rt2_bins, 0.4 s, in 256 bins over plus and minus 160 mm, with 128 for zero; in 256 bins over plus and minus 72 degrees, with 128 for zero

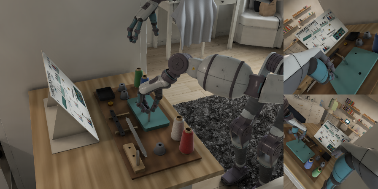R 549 -439 284, 0 0 -100, 100 0 0, 119, tips 21 -13 152, 30 130 154, 6 130 155. L 742 -139 99, 0 0 -100, -82 57 0, 1, tips 21 -46 153, 34 -67 155, 9 -68 155. Camera 1340 646 807, -49 -68 -54, -81 58 0

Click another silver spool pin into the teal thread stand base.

0 128 128 128 128 128 128 0 128 128 128 128 128 128 128 128 128 140 140 145 128 128 130 233 128 134 129 128 122 128 128 122 129
